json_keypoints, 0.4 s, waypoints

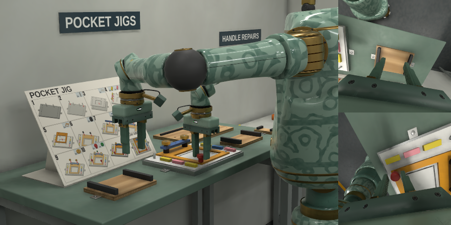R 364 22 49, 0 0 -100, 88 -47 0, 34. L 487 264 126, 0 0 -100, 35 94 0, 50. Base. Camera -39 1518 479, 31 -93 -19, -95 -32 -2
{"right": {"points": [363.6, 22.3, 169.3, 339.7, 34.8, 49.2, 387.4, 9.4, 49.3]}, "left": {"points": [487.1, 264.3, 246.0, 499.2, 296.7, 125.9, 474.5, 231.4, 126.1]}, "base": [0.0, 0.0, 0.000]}

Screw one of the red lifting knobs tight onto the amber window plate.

{"right": {"points": [363.9, 22.4, 169.1, 355.0, 26.9, 49.1, 372.6, 17.3, 49.1]}, "left": {"points": [487.0, 264.2, 246.0, 499.1, 296.6, 125.9, 474.4, 231.3, 126.1]}}
